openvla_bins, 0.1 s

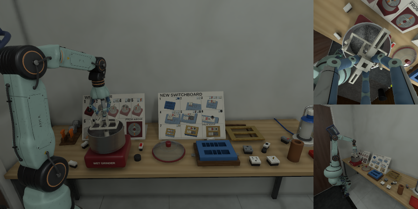R -279 44 1018, 3 92 40, 100 -2 -2, 30, tips 0 -23 145, 20 11 146, -21 12 145. Base. Camera 724, -5 -91 -41

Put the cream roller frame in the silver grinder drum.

129 137 132 128 128 128 28 128 128 128 128 128 128 128 128 128 128 128 128
